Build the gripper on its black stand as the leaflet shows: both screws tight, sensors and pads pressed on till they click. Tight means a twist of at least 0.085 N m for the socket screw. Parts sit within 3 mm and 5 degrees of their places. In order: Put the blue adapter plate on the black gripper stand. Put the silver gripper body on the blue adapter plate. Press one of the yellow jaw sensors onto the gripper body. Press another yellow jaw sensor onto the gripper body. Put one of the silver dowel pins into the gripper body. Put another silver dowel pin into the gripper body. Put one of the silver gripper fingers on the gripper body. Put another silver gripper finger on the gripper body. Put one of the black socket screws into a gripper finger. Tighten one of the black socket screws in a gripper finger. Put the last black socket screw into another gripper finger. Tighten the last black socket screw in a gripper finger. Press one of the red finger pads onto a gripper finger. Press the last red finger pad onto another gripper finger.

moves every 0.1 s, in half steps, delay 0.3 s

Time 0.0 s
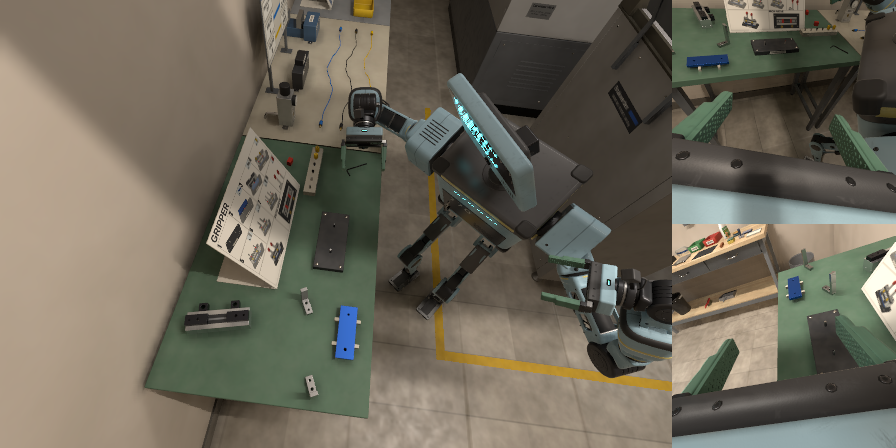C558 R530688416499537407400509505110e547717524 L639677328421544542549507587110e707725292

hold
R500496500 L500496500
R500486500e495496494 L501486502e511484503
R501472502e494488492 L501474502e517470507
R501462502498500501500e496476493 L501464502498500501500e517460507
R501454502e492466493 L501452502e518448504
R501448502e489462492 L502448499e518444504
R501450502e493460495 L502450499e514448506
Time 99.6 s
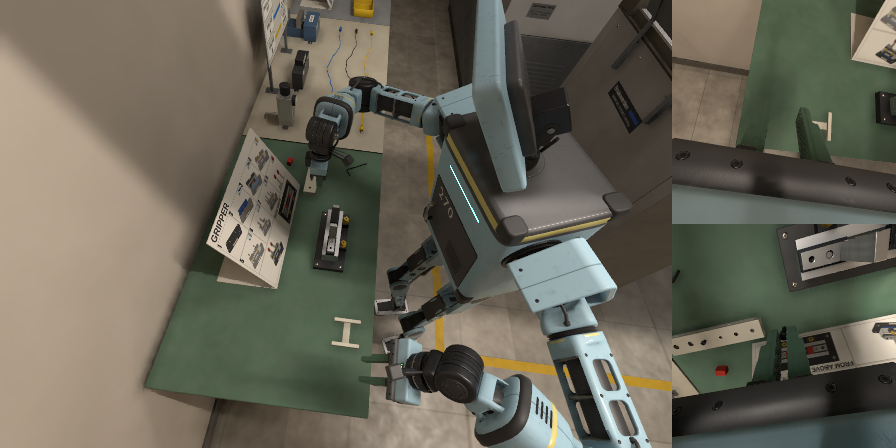C558 R498706414499600502489501401008e528669482 L525689273434574510515500599030e626656228

R517468408e464454422
R518474405e468462417
R518480405e475478412
R518498412
R513518426
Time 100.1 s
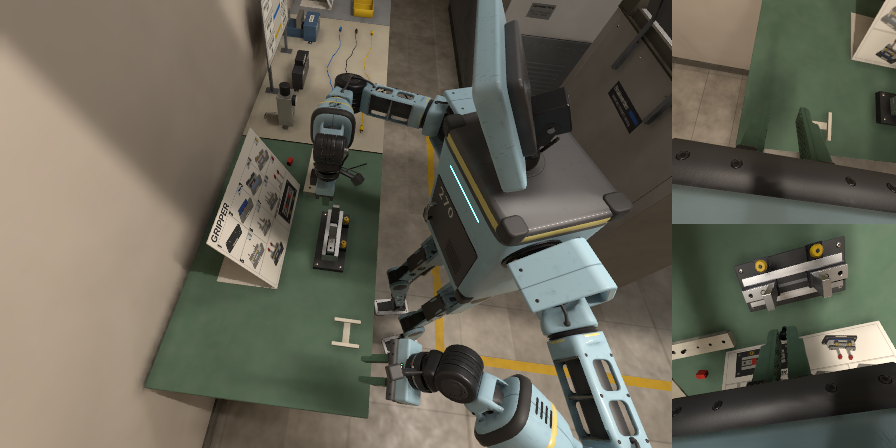C558 R503696388499600502489502401008e516655463 L525689273434574510515500599030e626656227

R508546451
R503566476
R501576493
R500572500
R501554502
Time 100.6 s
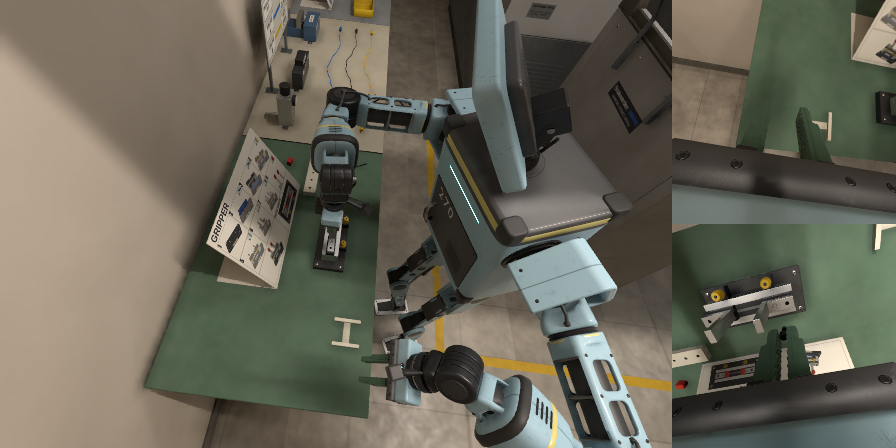C558 R507698367499600502489501401008e512654443 L525689273434574510515500599030e626656227

R500532500
R500514500
hold
hold
hold
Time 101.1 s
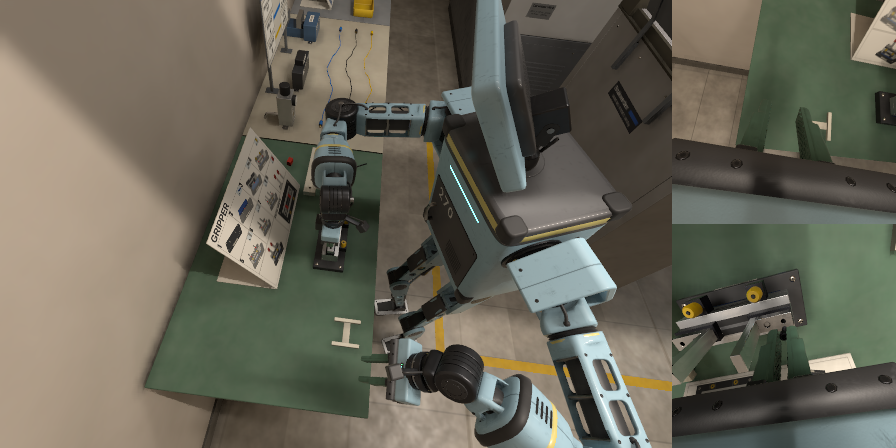C558 R507714366499600501490501401008e512663443 L525689273434574510515500599030e626656228

hold
R500502500
R500506500
R501512502
R501516502
R502516499
R502516499
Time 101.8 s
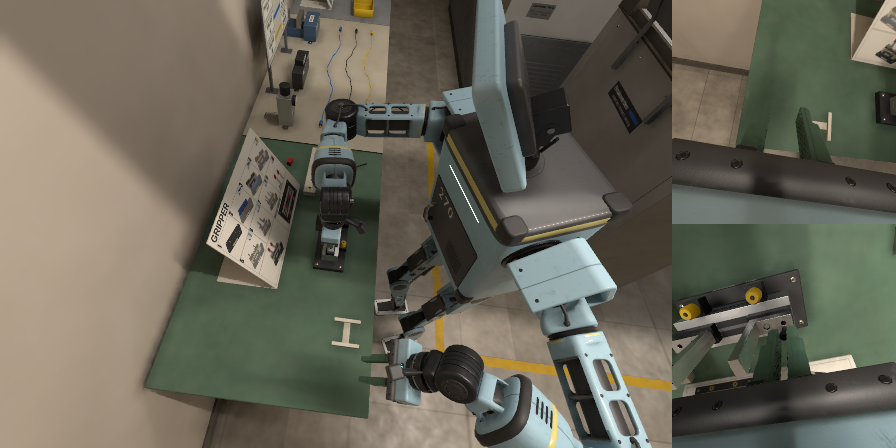C558 R507715366499600501490501401008e512664443 L525689273434574510515500599030e626656228

R500514500
R500514500
R500510500
R500506500
hold
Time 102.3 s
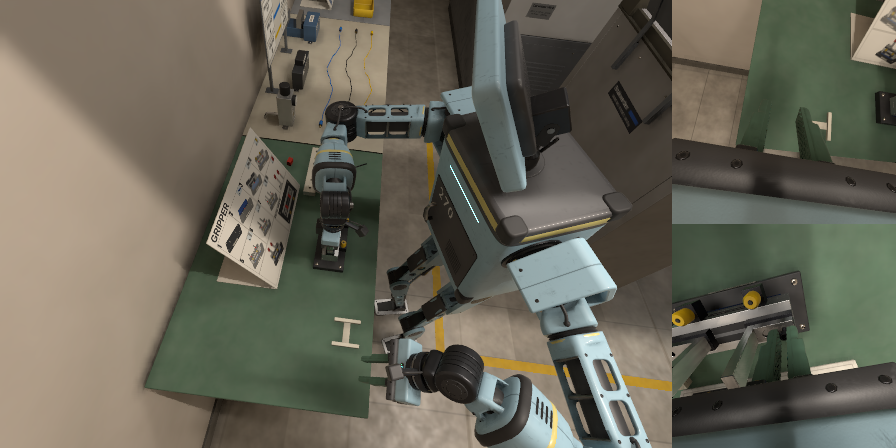C558 R508720366499600501490501401008e513666443 L525689273434574510515500599030e626656228

hold
R500504500500526500500
R500504500500554500500
R500504500500578500500
R500504500500594500500
